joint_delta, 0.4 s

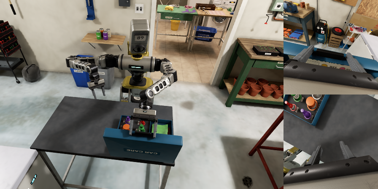R joints 93 77 -75 133 -83 83 -163, 357 -236 193, 26 22 -94, 64 -77 0, 58. L joints 109 10 -104 43 -112 44 48, 772 116 349, 90 -1 -44, -1 -100 0, 105. Torso joints 379. Base. Camera 1285 140 1040, -76 -5 -65, -10 99 4

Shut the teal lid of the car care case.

L499499501497501499497494
